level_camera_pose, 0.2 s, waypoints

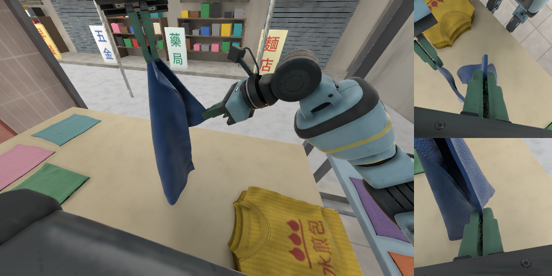R 3 206 328, -72 60 36, 38 -10 92, 3. L -105 59 300, 21 90 -39, -94 7 -34, 3. Base. Head 15 42. Camera 1402, 0 67 74, 100 0 0
R501551332428560536538490592003 L474515325521590461406507466003 B500500500 E500500

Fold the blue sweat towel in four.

R502550331433564538539488591000 L472516325517596478403513481005
